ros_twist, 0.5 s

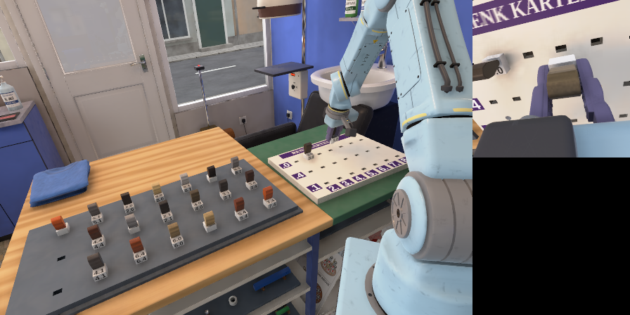R 275 -521 80, 19 -18 -97, -67 -75 1, 25. Base. Camera 178 362 495, 41 -78 -48, -91 -41 -10

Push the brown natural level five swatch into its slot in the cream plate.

twist: {linear: {x: 0.007, y: -0.007, z: -0.072}, angular: {x: 0.00, y: 0.00, z: 0.00}}
gripper: {position: 0.000}
cmd_vel: {linear: {x: 0.000, y: 0.000}, angular: {z: 0.000}}
